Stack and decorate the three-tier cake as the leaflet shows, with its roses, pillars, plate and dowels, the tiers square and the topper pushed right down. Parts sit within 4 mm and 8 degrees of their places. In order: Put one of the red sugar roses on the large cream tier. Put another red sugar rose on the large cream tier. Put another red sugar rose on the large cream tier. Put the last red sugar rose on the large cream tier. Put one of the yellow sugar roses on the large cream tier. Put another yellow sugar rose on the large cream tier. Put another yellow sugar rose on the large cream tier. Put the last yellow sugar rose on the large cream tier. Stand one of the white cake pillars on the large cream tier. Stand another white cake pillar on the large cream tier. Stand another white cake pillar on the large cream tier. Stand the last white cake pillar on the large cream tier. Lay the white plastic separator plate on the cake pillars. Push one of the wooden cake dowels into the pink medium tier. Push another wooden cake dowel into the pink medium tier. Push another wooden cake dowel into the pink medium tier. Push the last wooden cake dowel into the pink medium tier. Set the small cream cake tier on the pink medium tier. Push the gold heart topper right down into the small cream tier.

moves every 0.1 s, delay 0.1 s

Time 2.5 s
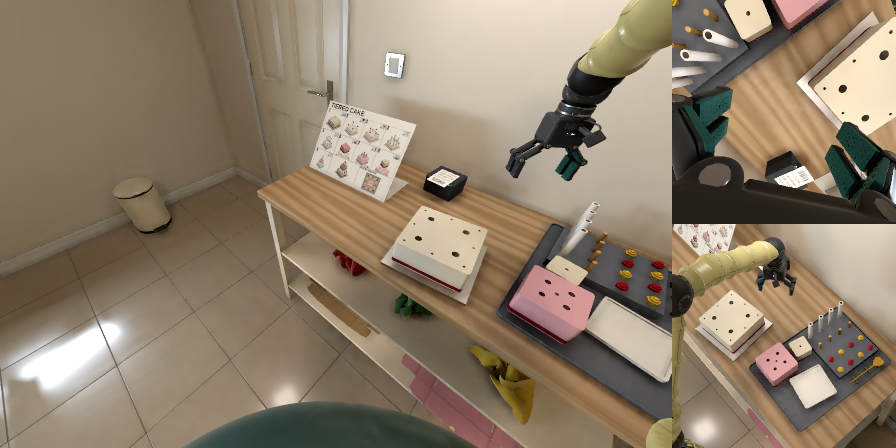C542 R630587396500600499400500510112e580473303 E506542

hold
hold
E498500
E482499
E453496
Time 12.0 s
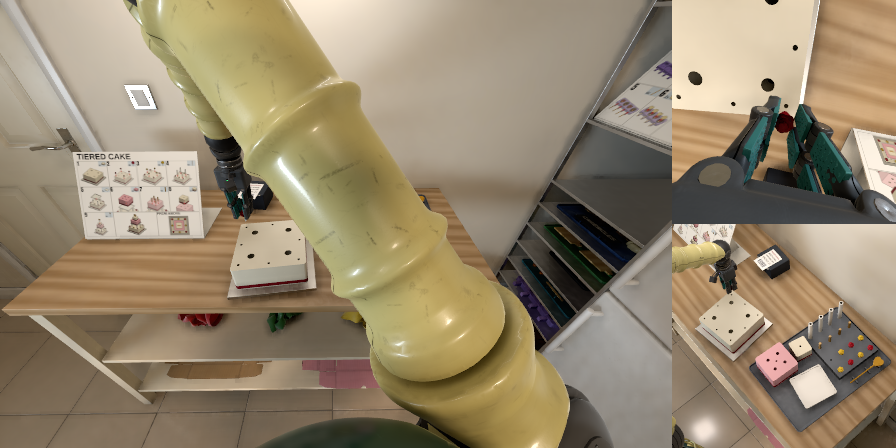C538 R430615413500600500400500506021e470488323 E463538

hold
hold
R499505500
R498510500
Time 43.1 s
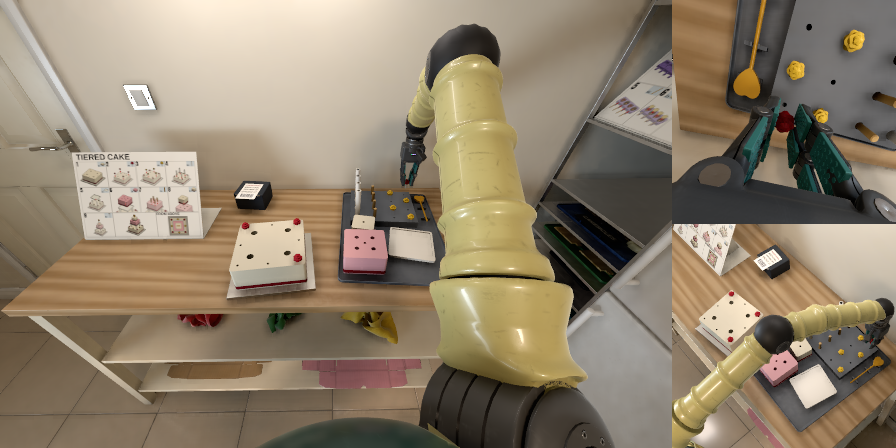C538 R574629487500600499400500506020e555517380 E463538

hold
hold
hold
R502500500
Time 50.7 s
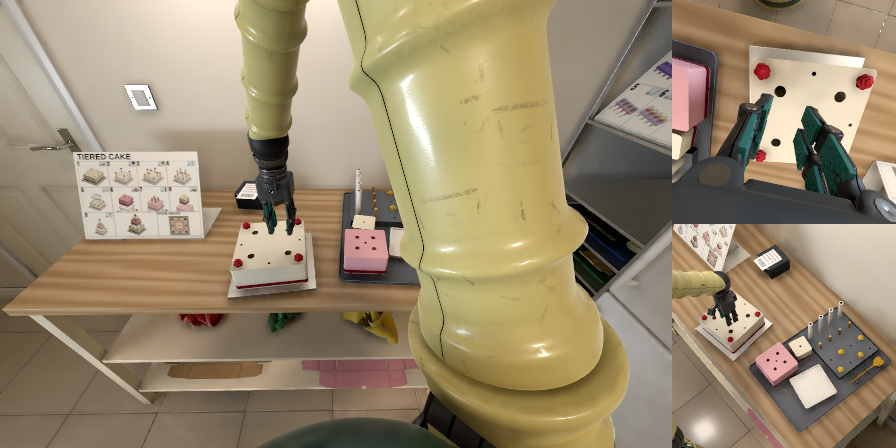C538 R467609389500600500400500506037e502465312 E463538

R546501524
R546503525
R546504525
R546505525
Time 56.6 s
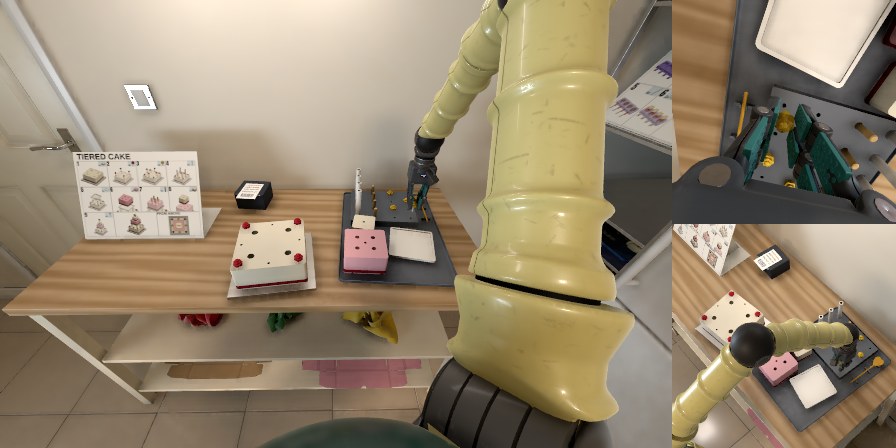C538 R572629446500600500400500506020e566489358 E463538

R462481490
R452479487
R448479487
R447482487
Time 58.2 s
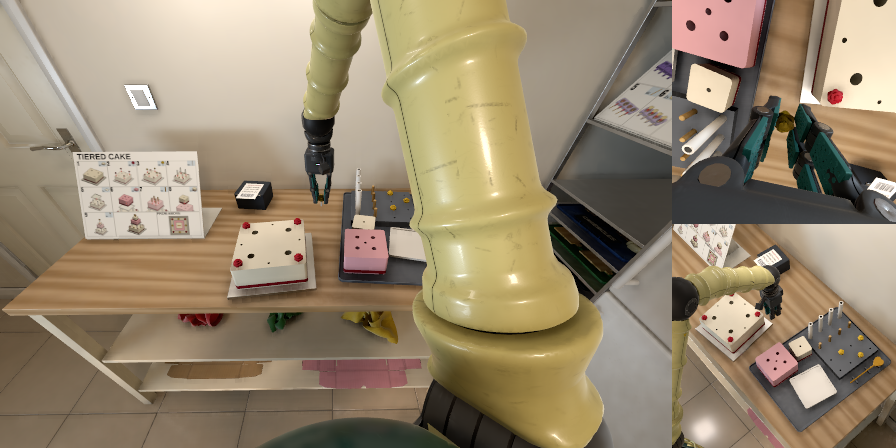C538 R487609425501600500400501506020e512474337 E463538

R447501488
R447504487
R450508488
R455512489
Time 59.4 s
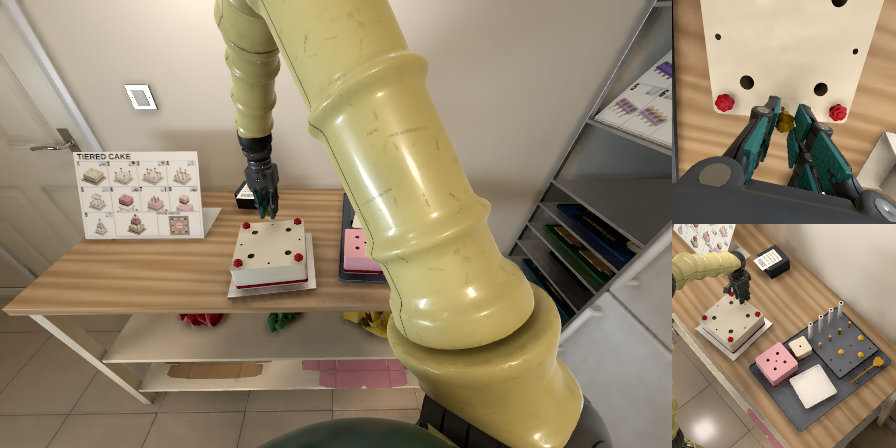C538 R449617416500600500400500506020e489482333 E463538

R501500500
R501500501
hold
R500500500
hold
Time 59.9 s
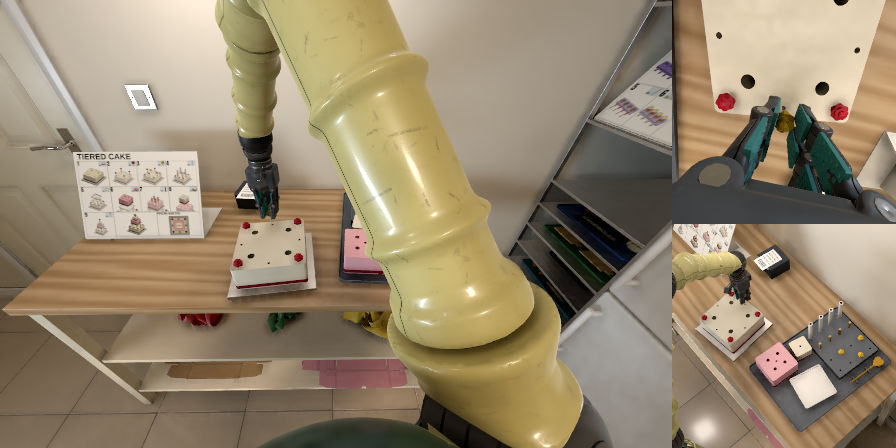C538 R449617416500600500400500506020e489482334 E463538

hold
R500505500
R501510500
R501513500
R500514500
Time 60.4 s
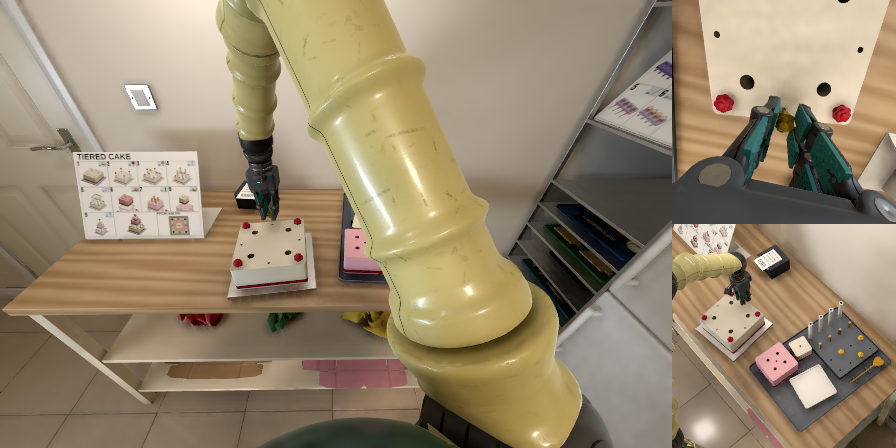C538 R450620416500600500400500506020e488483335 E463538

R500515500
R500515500501500500517
R500510499
hold
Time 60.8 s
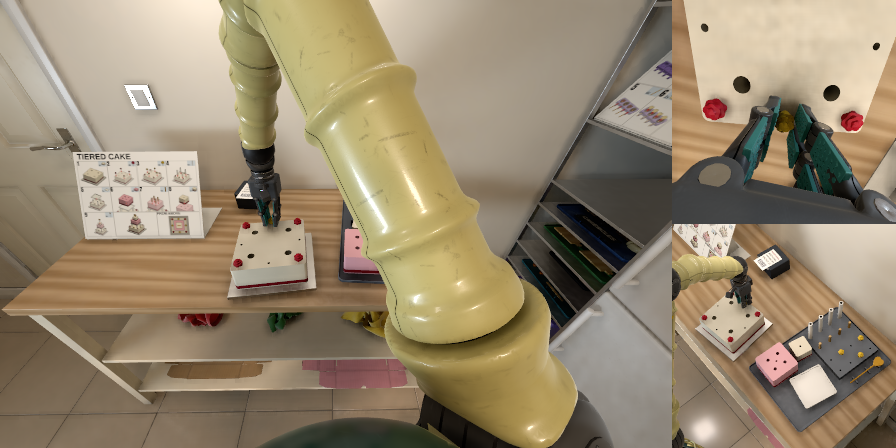C538 R450626417500600500400500506025e487486337 E463538

hold
hold
hold
R501488500
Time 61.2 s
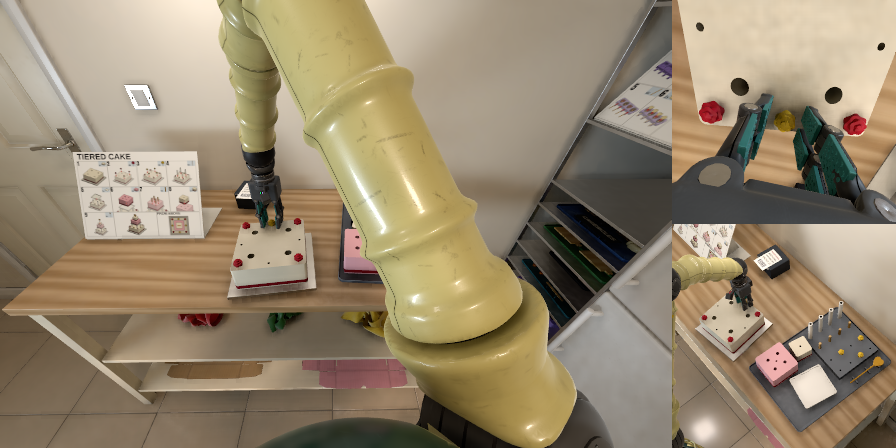C538 R450627416500600500400500506037e487486338 E463538

R504475501
R514467505
R526466510
R537472515
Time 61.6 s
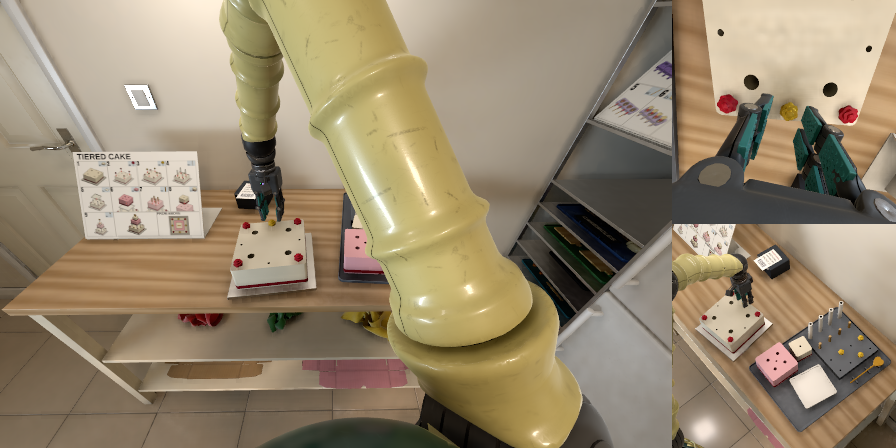C538 R452618418500600501400500506037e490481335 E463538

R543478518
R546483519
R548487519
R548491519
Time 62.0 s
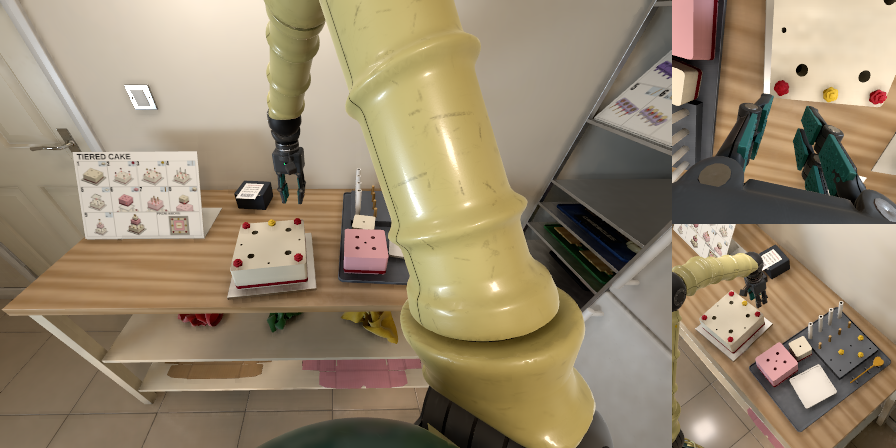C538 R471607425500600500400500506037e504476335 E463538

R549494520
R550496520
R550498520
R549500520
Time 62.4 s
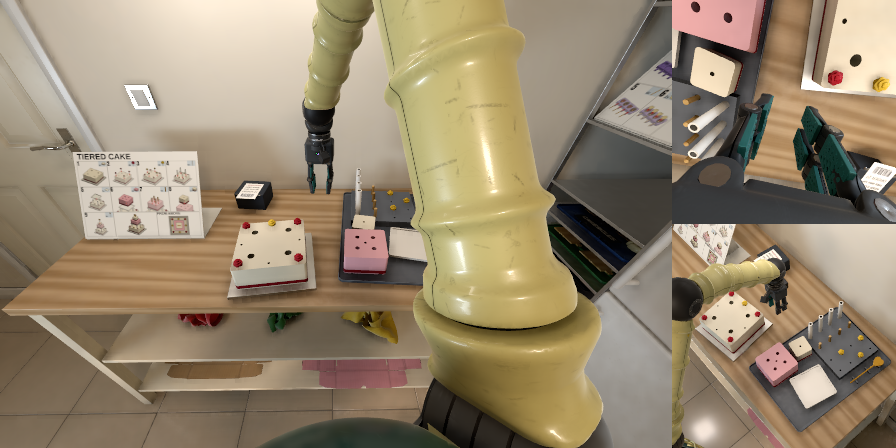C538 R492604434500600500400500506037e517475340 E463538

R549502520
R549504520e532507516
R549507519e532508516
R549509519e528510516
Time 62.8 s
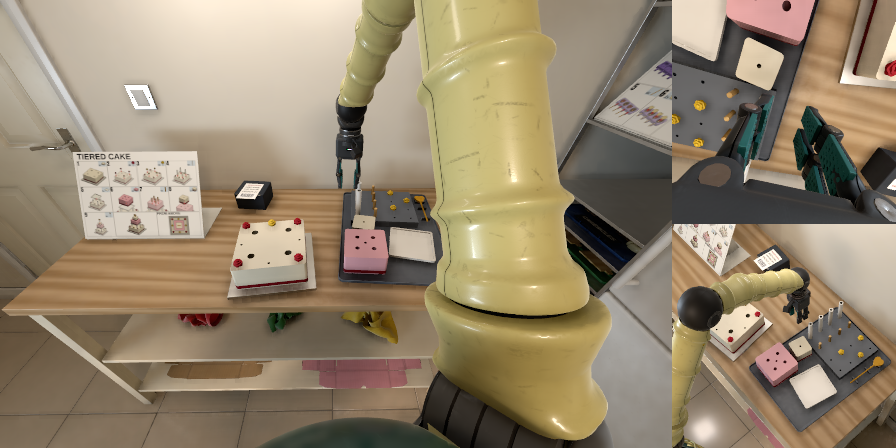C538 R514605443500600500400500506037e532477347 E463538

R547511519
R547514519
R546518518
R544523517
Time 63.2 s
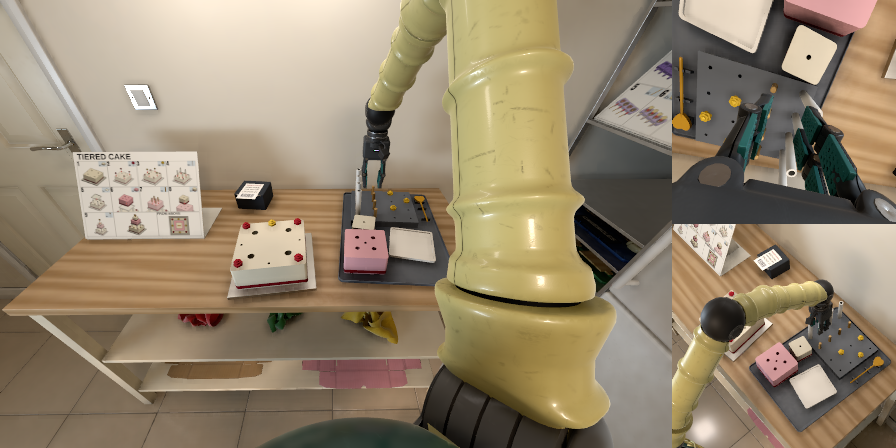C538 R536610452500600500400500506037e544483354 E463538

R541527516
R535533514
R527538511
R515535506
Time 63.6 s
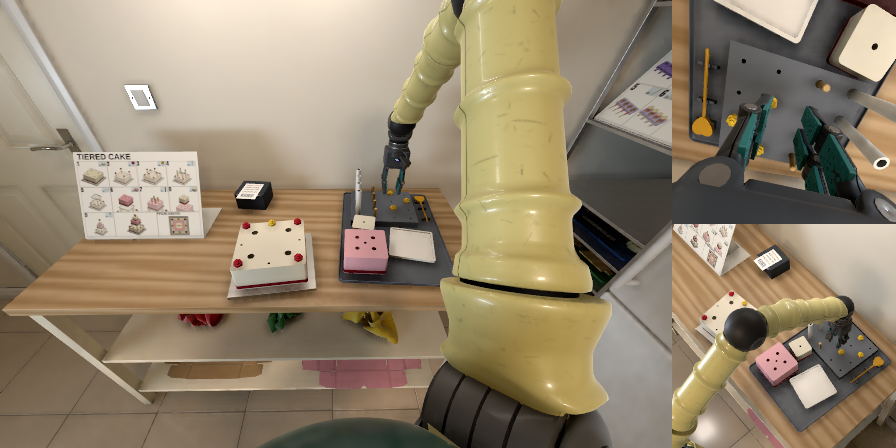C538 R554623459500600500400500507037e554492363 E463538

R505526502
R500513499
hold
hold
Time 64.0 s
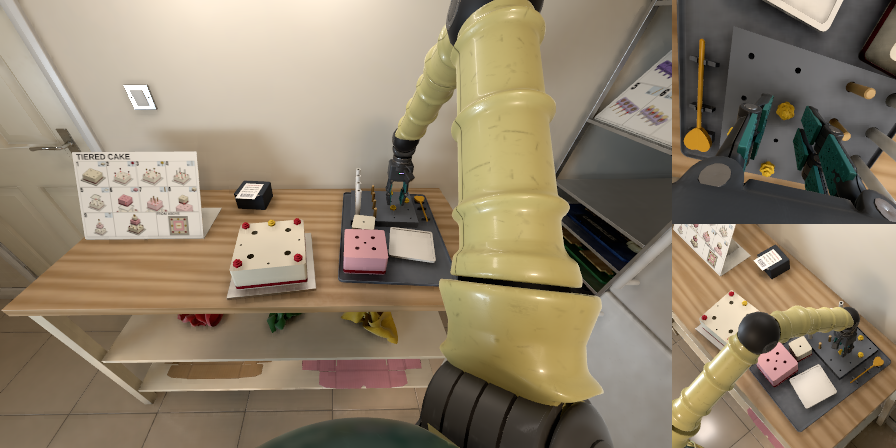C538 R558635461500600500400500506037e556499368 E463538

hold
hold
hold
hold
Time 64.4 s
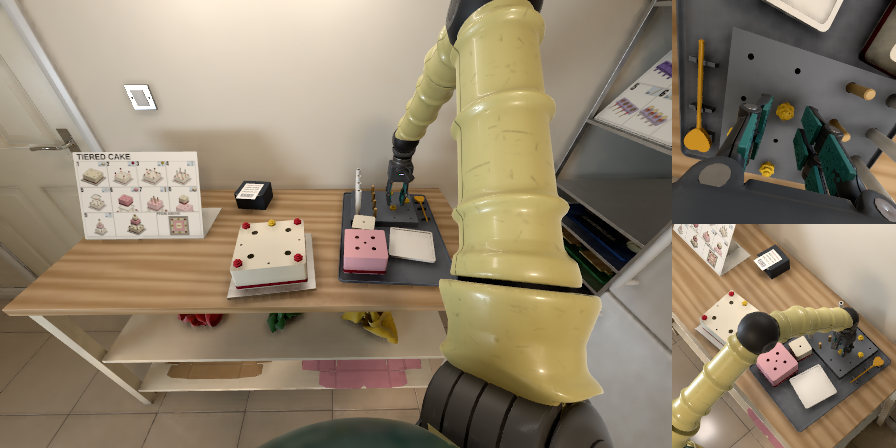C538 R558635461500600500400500506037e556499368 E463538

R498498499
hold
hold
hold
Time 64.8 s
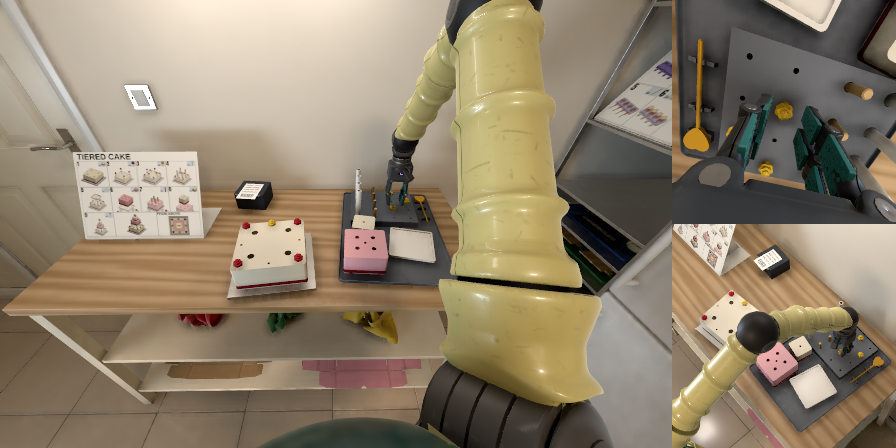C538 R558634461500600500400500506037e556499368 E463538

R500508499
R500517499
R501519499
R500515500
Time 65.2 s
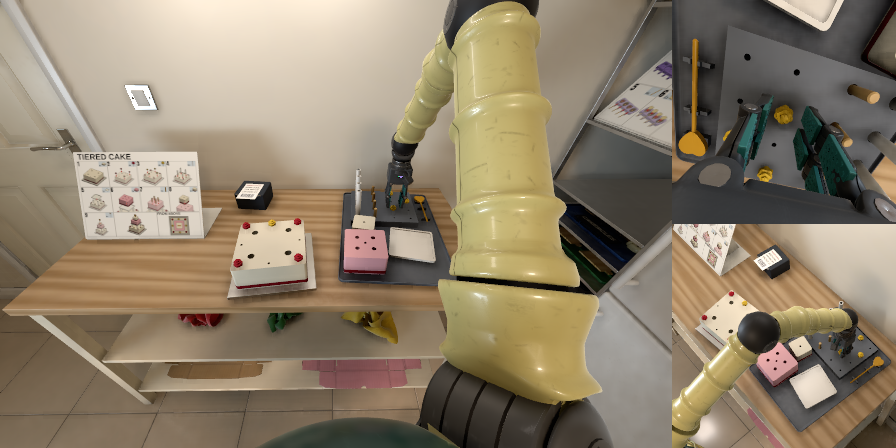C538 R558638461500600500400500507037e556501370 E463538

R499507499
R499501499
hold
R500499499500500500476
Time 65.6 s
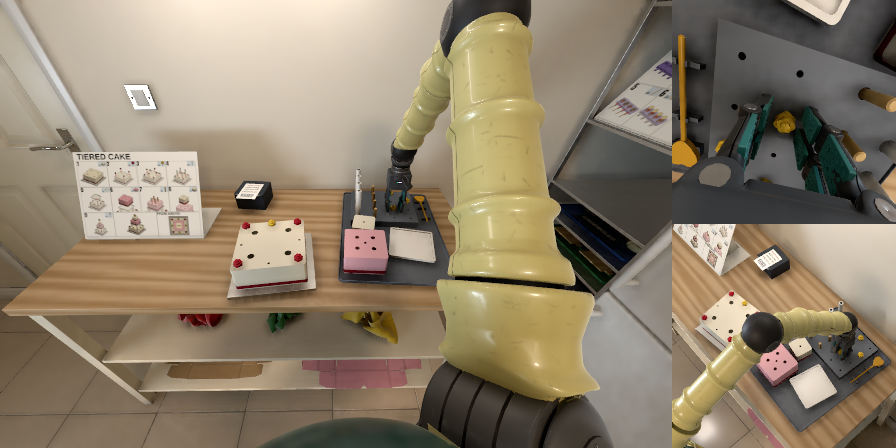C538 R558643460500600500400500507037e556503372 E463538

hold
hold
hold
R499492500
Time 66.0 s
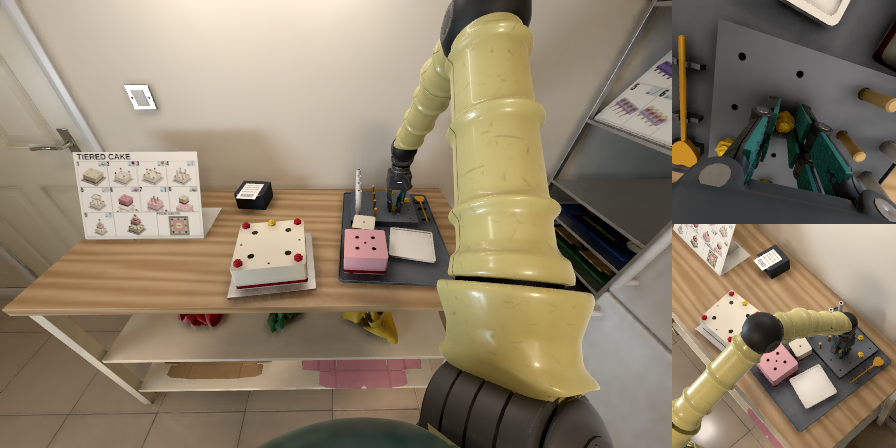C538 R558643460500600500400500507020e556503372 E463538

R499480500
R499470499500499500490
R500467499
R500475499
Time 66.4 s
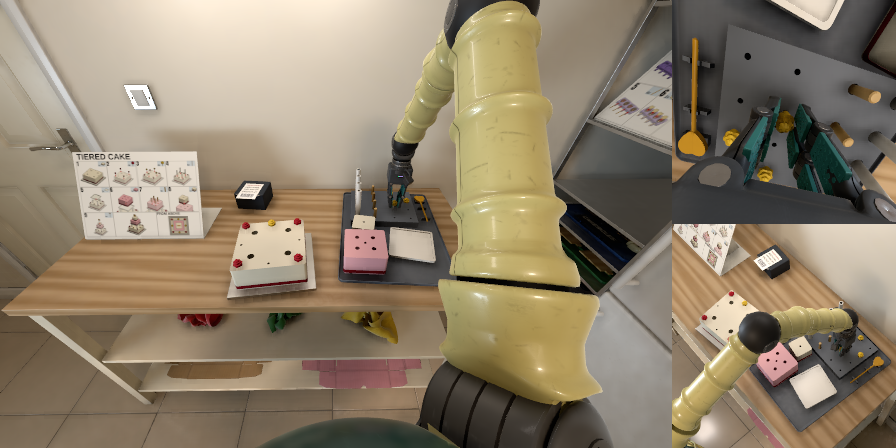C538 R558635460500600500400500506020e556499369 E463538

R500489500
hold
hold
R499499499
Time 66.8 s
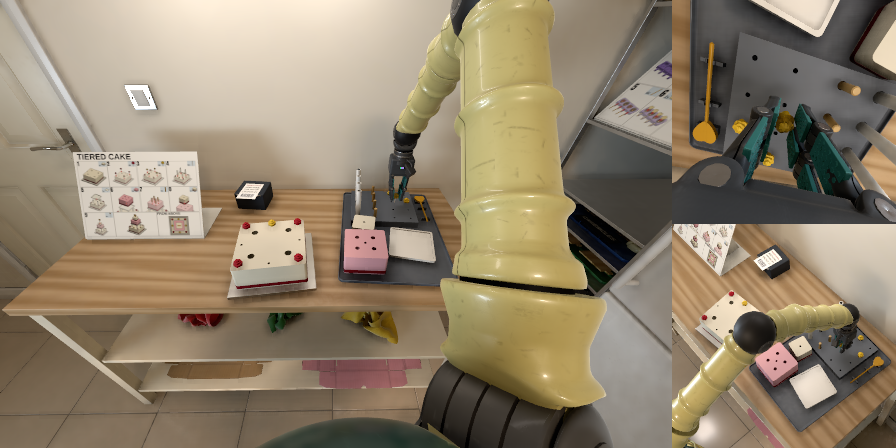C538 R558629460500600500400500506020e557496366 E463538

hold
hold
hold
R493490495
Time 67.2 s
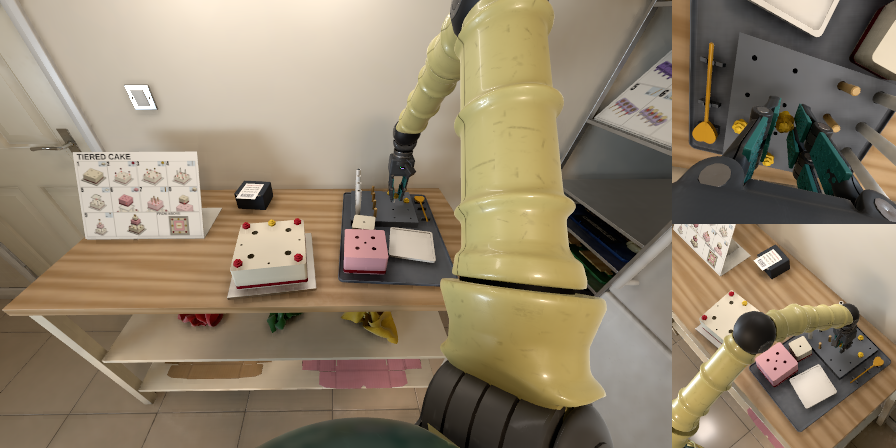C538 R558629460500600500400500506020e556496366 E463538

R485480488
R475472481
R467470475
R463472472
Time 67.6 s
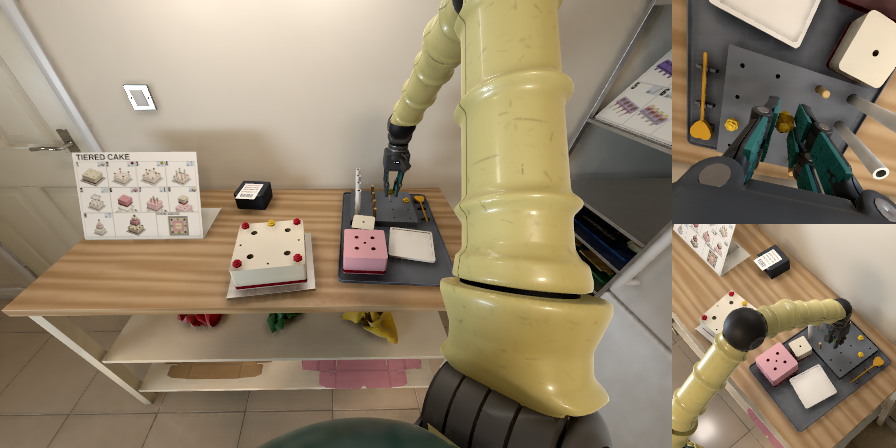C538 R550620454500600501400500506020e552490360 E463538

R461476471
R461481472
R460486471
R458488469e481484477
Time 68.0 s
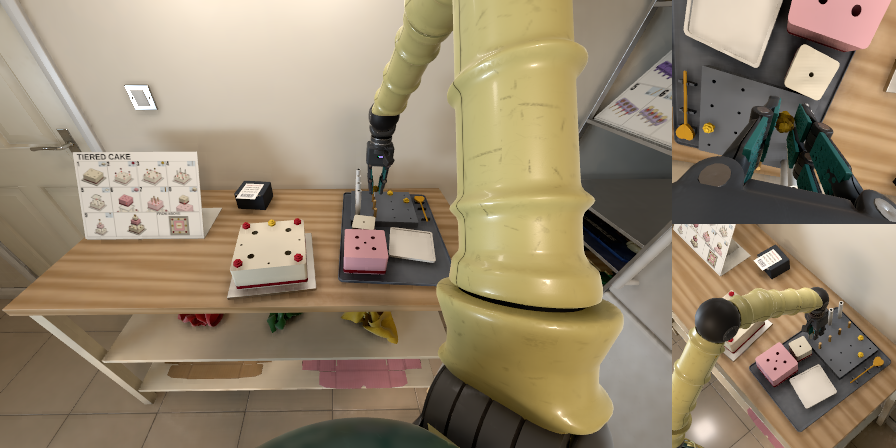C538 R533611442500600501400500506020e542479349 E463538

R457490468
R458492468
R458495469
R457498469
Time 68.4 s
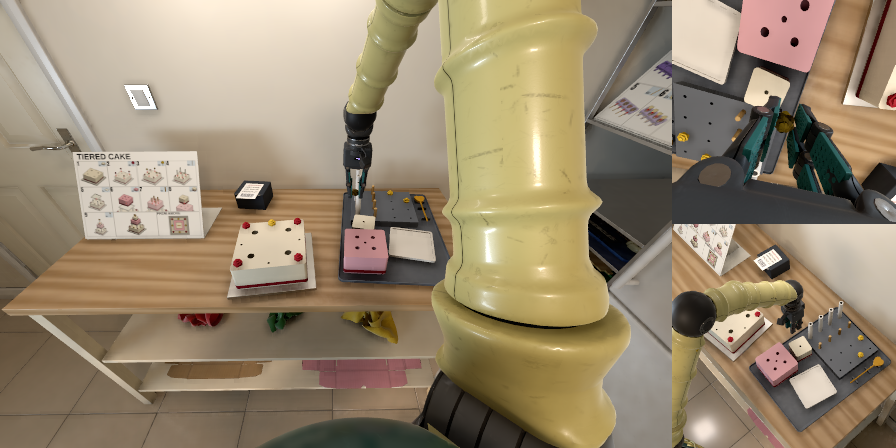C538 R515607428501600501400500506020e532472339 E463538

R457499468
R457501468
R458504469
R459507470
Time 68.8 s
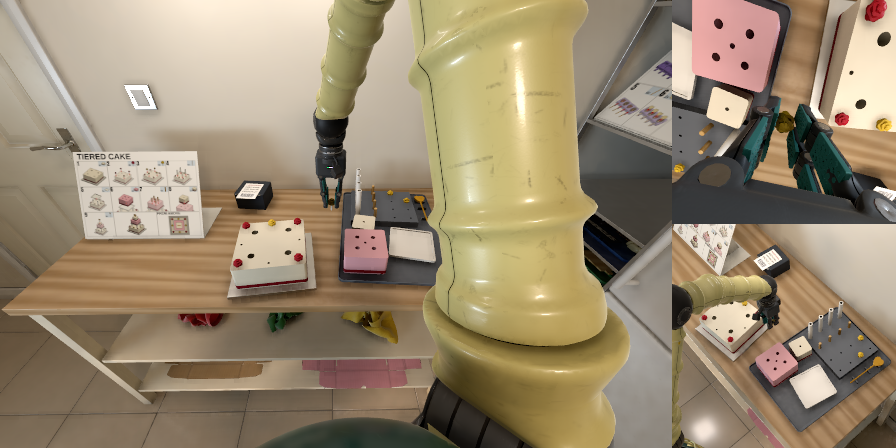C538 R496607414501600501400501506020e521468330 E463538

R459509470
R461512471
R465515474
R477516483
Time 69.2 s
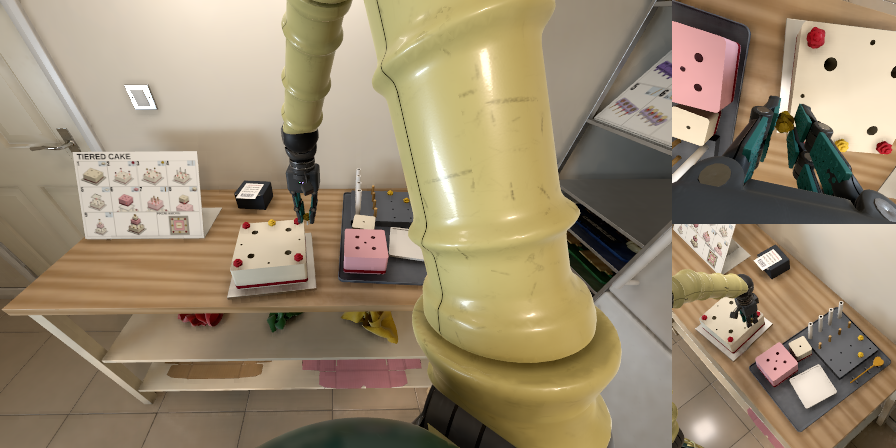C538 R479612402501600500400501505020e509467323 E463538

R489515492
R496509497
R499503499500501500500
R500500499500501500500
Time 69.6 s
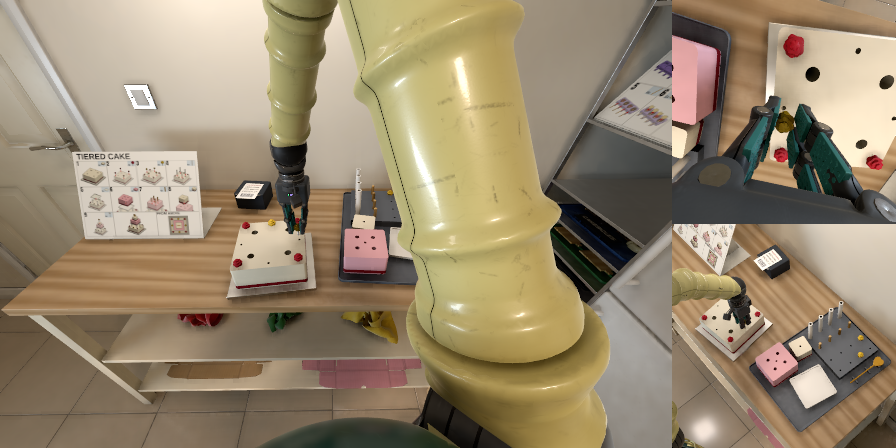C538 R473617398500600500400500506020e503469323 E463538

hold
hold
hold
R500499500
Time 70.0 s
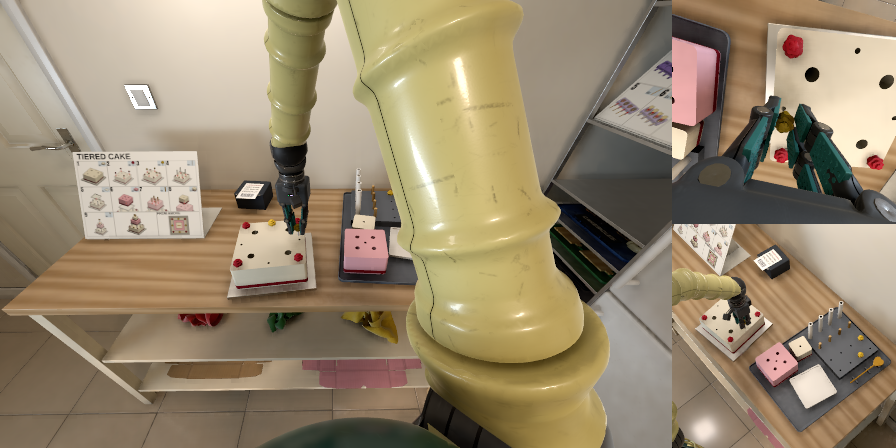C538 R474617398500600500400500506020e503469324 E463538

R501499501
R501500501
hold
hold
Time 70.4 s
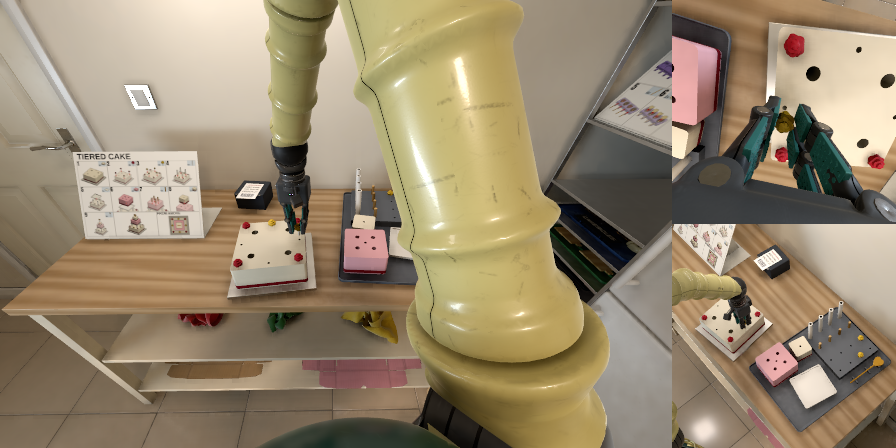C538 R474617398500600500400500506020e504469324 E463538

hold
R499505499
R499511499
R499514500
R500514500
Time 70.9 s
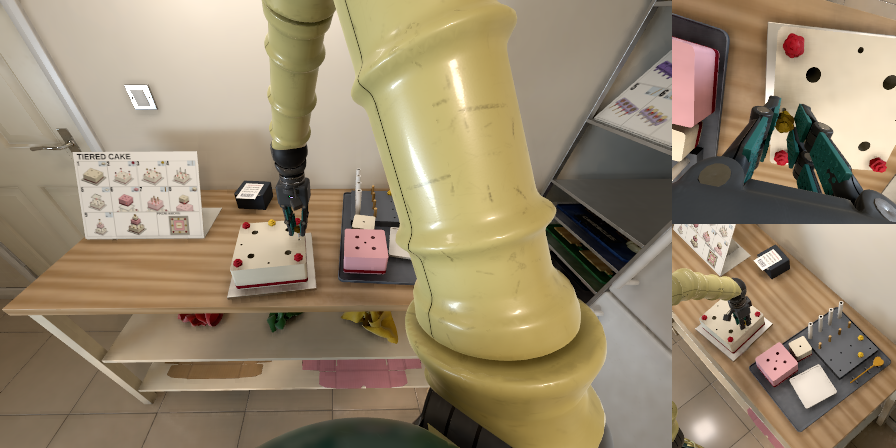C538 R474620398500600500400500506020e503471325 E463538

R500514499
R500515500500500500517
R500510500
hold
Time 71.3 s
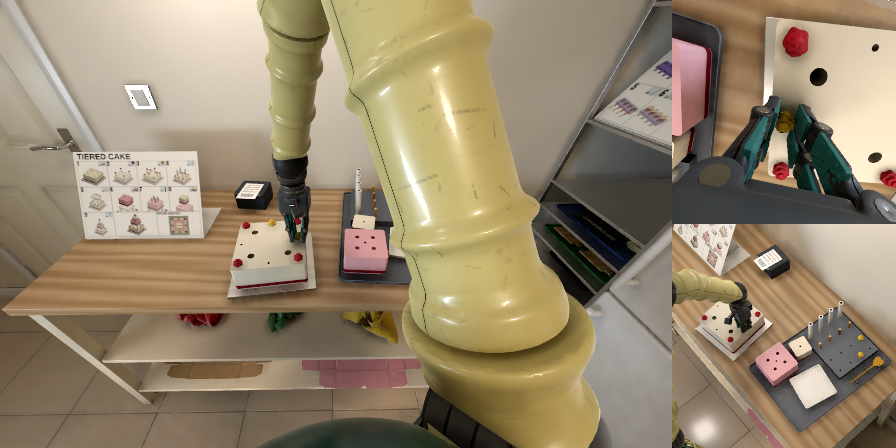C538 R474626398500600500400500506022e501474330 E463538

hold
hold
hold
R501487501
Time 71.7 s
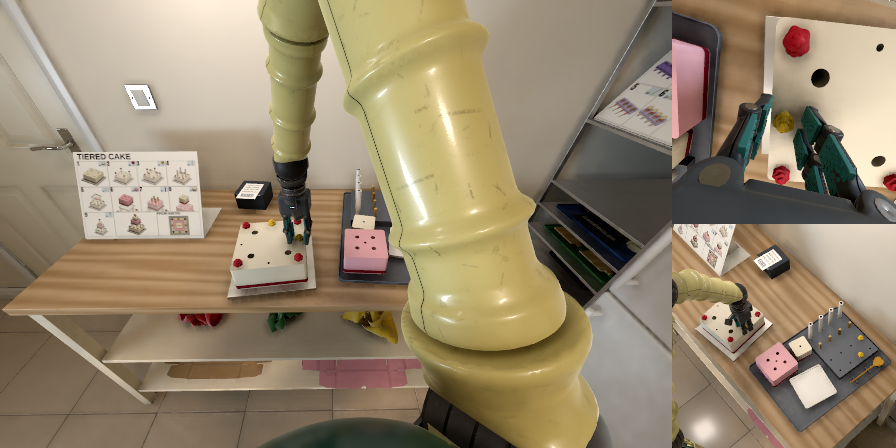C538 R474627398500600500400500506037e501474330 E463538

R503474503
R512467508
R523468516
R533474525
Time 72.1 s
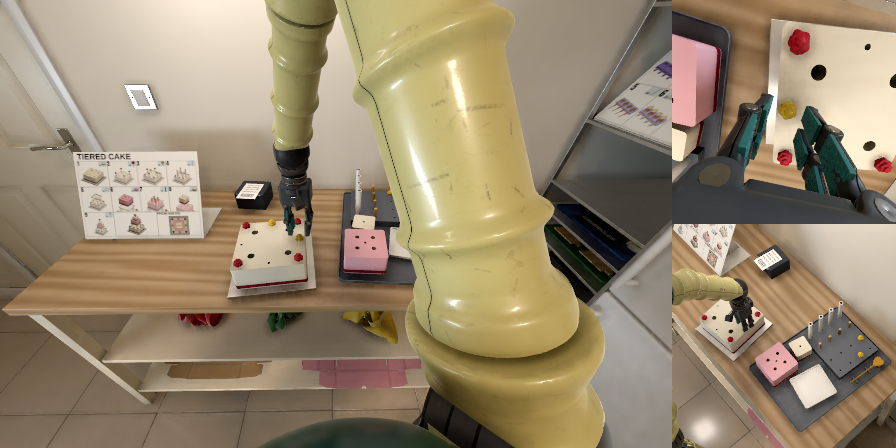C538 R476618400500600500400500506037e505470326 E463538

R539481530500500500500
R542488531
R543492532
R543496533
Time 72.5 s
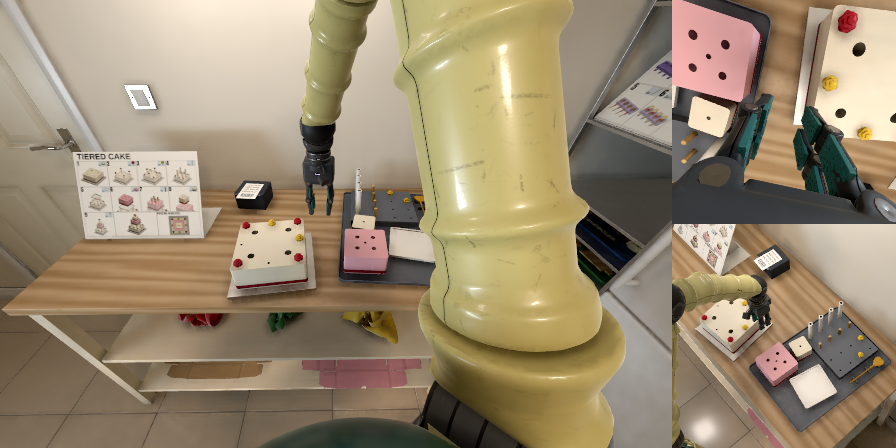C538 R493608412500600500400500506037e517468329 E463538

R543498533
R544500532
R543502532
R543504532
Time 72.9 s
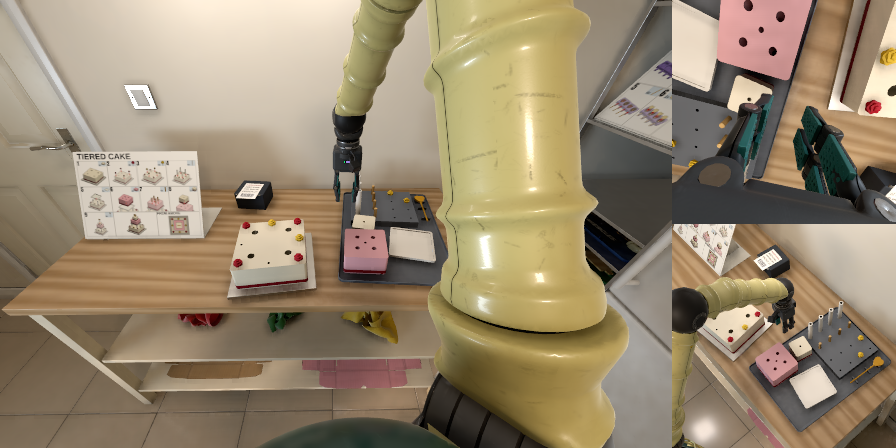C538 R512607427500600500400500506037e529471337 E463538

R543506533
R543507533
R543508532
R543510532
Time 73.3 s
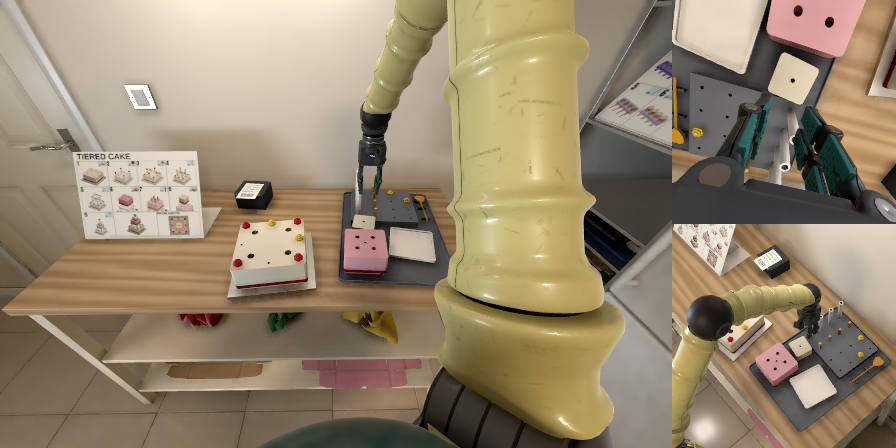C538 R534610443500600499400500506037e543479350 E463538

R542512532
R542514531e528523523
R541515531e527525523
R541517530
